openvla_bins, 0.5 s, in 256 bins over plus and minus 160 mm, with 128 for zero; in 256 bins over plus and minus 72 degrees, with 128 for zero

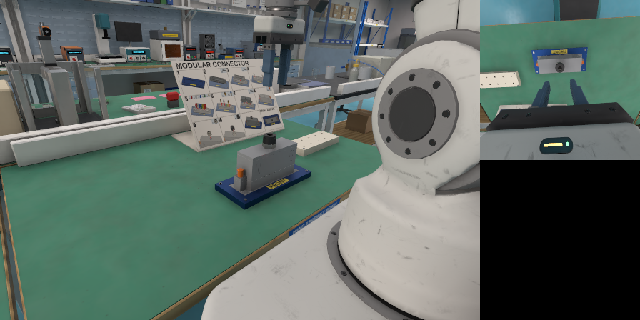R 78 -177 587, -4 90 42, -72 27 -64, 40. Base. Camera 346, 4 -91 -42

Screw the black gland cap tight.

128 119 124 128 128 128 92 128 128 128
